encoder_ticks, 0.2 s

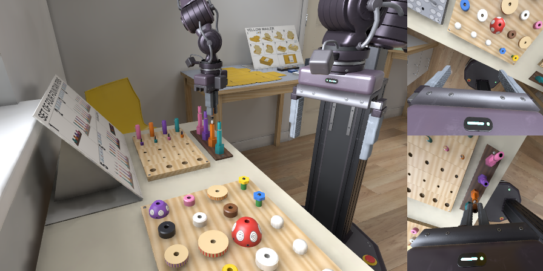R joints 72 63 -124 114 -44 -26 -146, 287 -273 850, 0 0 -100, -99 -14 0, 11. L joints -4 -6 -4 106 -26 -104 29, 419 143 928, 0 0 -100, 0 -100 0, 110. Torso joints 876. Camera 856 304 1133, -61 -67 -42, -73 69 -3
2864,2765,634,3349,1543,1747,391,11,2007,1981,2003,3252,1747,866,2382,110,876

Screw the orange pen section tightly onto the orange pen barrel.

2850,2750,632,3327,1560,1750,385,0,2007,1981,2003,3251,1748,866,2382,110,876
